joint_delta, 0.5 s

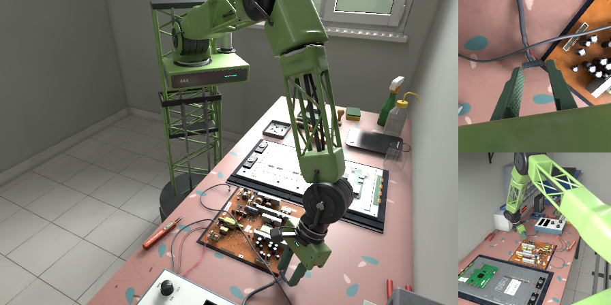R joints -6 67 82 -34 35 117, 993 20 816, 4 -32 -95, -99 -13 0, 37. Torso joints 816. Base. Camera 1366 -247 1468, -80 25 -55, 30 95 0

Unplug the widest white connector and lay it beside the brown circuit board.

R503520452568529494464 B500500500
